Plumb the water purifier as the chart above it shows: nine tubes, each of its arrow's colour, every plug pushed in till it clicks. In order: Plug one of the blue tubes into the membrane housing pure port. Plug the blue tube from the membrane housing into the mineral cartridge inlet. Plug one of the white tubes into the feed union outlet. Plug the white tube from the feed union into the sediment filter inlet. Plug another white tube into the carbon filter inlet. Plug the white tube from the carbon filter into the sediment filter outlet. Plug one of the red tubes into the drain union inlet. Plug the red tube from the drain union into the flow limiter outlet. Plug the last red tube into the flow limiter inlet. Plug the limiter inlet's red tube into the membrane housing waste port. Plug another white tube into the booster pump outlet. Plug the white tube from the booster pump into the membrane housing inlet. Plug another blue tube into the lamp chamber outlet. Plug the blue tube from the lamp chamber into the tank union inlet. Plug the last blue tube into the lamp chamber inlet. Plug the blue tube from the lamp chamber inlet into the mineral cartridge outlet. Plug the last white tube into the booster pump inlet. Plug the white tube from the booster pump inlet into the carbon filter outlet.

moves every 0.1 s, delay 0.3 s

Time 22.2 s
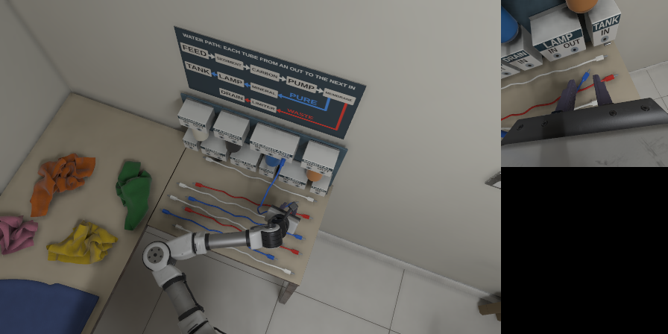C565 R526856370535570562587500451033e415823315

R499513506500503500500
R501506504
hold
hold
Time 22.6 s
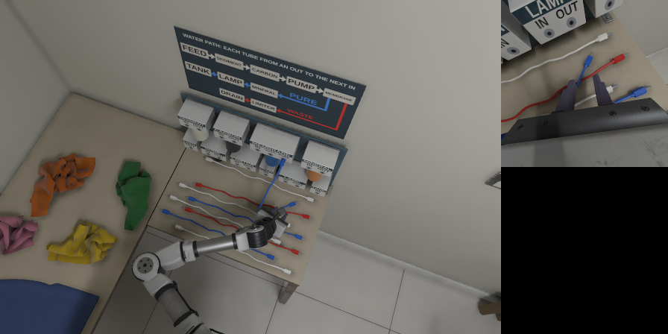C565 R521866371541570559582500443033e410828310

hold
R501501503500499501500
R504504506
R508508512499498501500
R510512517499496501500
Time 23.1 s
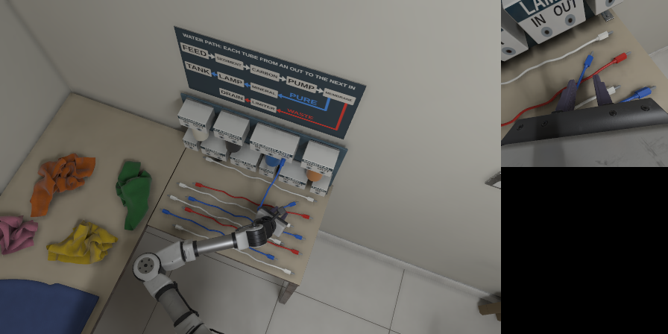C565 R521868372542570558581500442033e410829310

R510515518499496501500
R509517516499497501500
R505514510
R502510504
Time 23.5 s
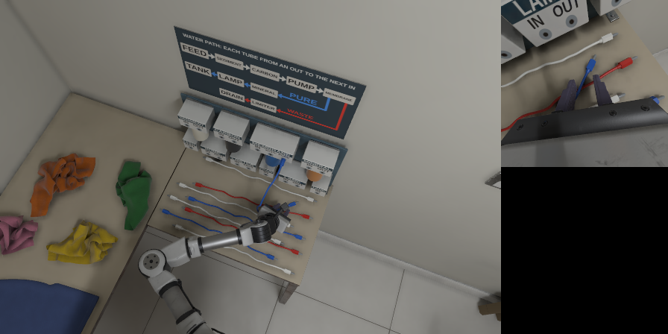C565 R524871377538571559583501445033e415830314

R500505501
hold
R500502501
R500502501500500500468
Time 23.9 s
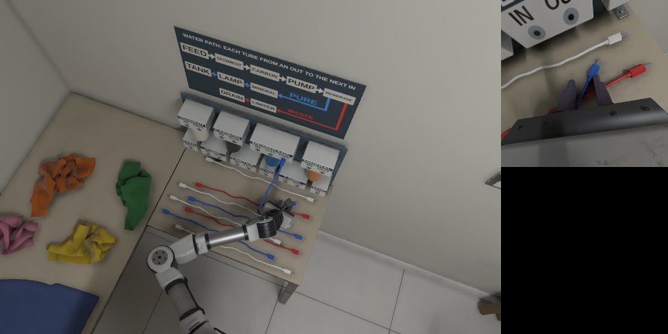C565 R526877381536572559585501447033e419833317

hold
hold
hold
hold
hold
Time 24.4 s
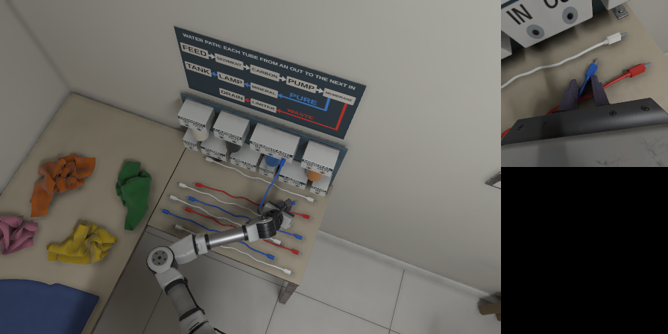C565 R527877381537572559584500446012e420833317

hold
hold
R498497500
R498490498500498500500e499491501
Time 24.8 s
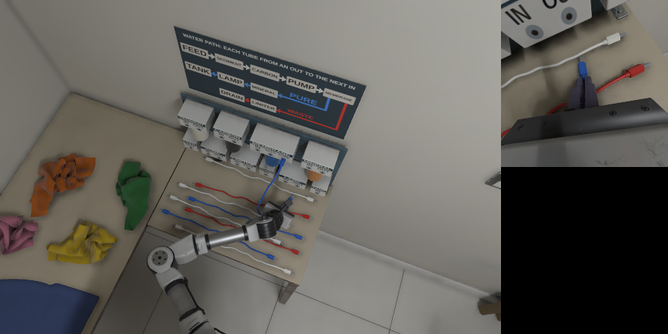C565 R527877381537572559584500446005e419833317

R500476495500497500500
R501465493500497500500
R504455492501497500500
R506449492501497500500
R508446492500497500500
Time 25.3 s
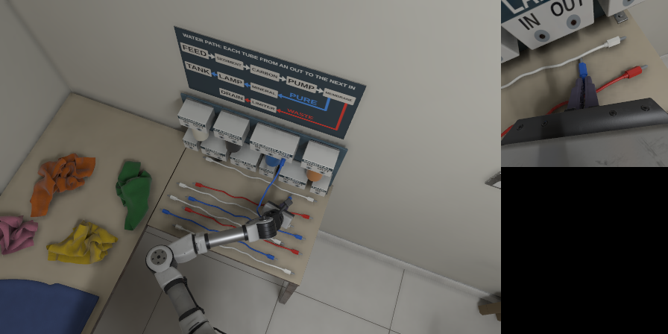C565 R526870380535572560586501449005e419828318

R508446492500497499500
R507446492501496499500e510468505
R507446491501496500500e511465504
R507446492500497500500e513465503
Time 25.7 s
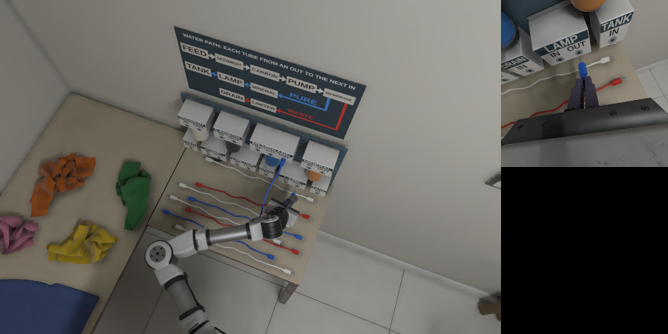C565 R529849376532572562588501453005e422816320

R508448494500497500500
R508454501500496500500
R509464508500496500500
R508479512501497500500
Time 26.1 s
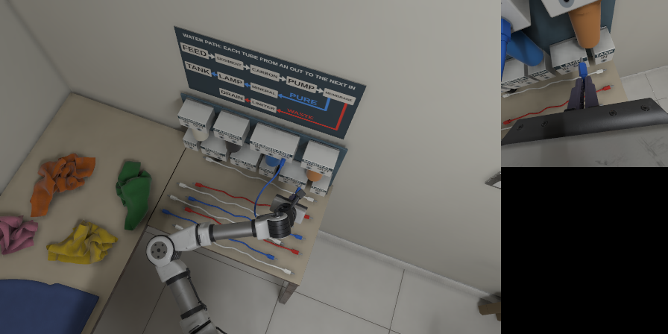C565 R531828373530571564590501457005e426805321

R506492511501498500500
R503498507
hold
hold
